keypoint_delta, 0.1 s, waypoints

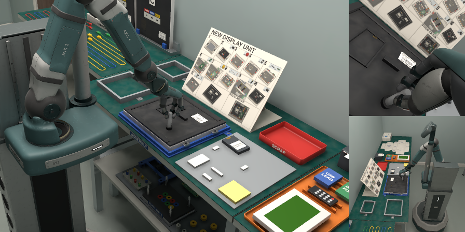R 21 805 1293, -1 100 1, 84 0 54, 5, tips 15 33 124, 21 53 125, 4 55 125. Base. Camera 900, 2 53 85, 100 -4 0

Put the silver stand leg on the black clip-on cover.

R500501500493500496504500503t500495500i500504501m500505500 B500500500
